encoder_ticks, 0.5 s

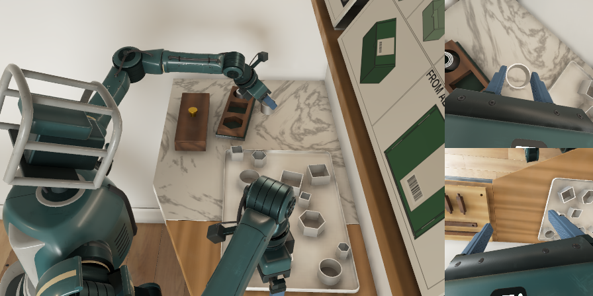R joints 144 57 -108 99 -56 113 -136, 370 -300 246, 0 0 -100, 0 100 0, 110. L joints 121 52 -119 78 86 -60 -140, 640 395 121, 60 12 -79, 21 -98 1, 48. Torso joints 265. Base. Camera 162 -763 986, 21 73 -65, 96 -27 0
3686,2695,821,3172,1406,3334,504,110,3427,2639,692,2941,3026,1371,460,48,265,0,0,2048

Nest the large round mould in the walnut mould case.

3686,2696,821,3173,1405,3334,504,110,3417,2731,708,2844,3033,1362,340,38,266,0,0,2048
